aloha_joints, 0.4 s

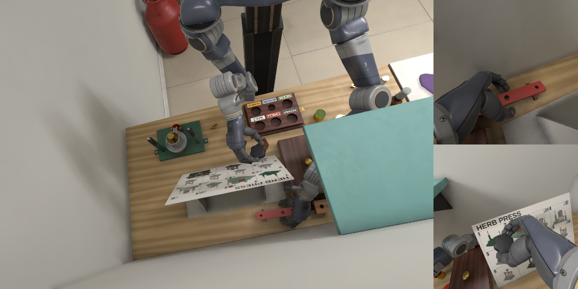R joints -60 26 52 133 -9 -93 40, 452 -80 271, 34 62 -71, 88 -48 0, 42, tips 15 18 124, 24 74 125, 6 75 126, -10 43 56, -22 42 51. L joints 18 55 -79 56 47 -36 58, 641 2 26, -2 -50 -87, -99 -8 7, 44, tips 15 -17 125, 24 -76 125, 6 -76 125, -10 -40 66, -22 -39 60. Torso joints 609. Base. Camera 664 -110 999, -32 -13 -94, 5 99 -16
[0.318, 0.958, -1.380, 0.978, 0.828, -0.636, 1.006, 0.46, 0.015, -0.017, 0.125, 0.024, -0.076, 0.125, 0.006, -0.076, 0.125, -0.010, -0.040, 0.066, -0.022, -0.039, 0.060, -1.052, 0.455, 0.907, 2.325, -0.155, -1.631, 0.699, 0.44, 0.015, 0.018, 0.124, 0.024, 0.074, 0.125, 0.006, 0.075, 0.126, -0.010, 0.043, 0.056, -0.022, 0.042, 0.051, 0.609, 0.000, 0.000, 0.000]

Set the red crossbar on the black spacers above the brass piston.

[0.315, 0.959, -1.378, 0.965, 0.839, -0.629, 0.993, 0.29, 0.015, -0.026, 0.125, 0.024, -0.067, 0.125, 0.006, -0.067, 0.125, -0.010, -0.040, 0.066, -0.022, -0.039, 0.060, -1.052, 0.455, 0.906, 2.326, -0.155, -1.632, 0.699, 0.29, 0.017, 0.039, 0.120, 0.023, 0.063, 0.123, 0.006, 0.065, 0.123, -0.010, 0.043, 0.056, -0.021, 0.042, 0.051, 0.609, 0.000, 0.000, 0.000]
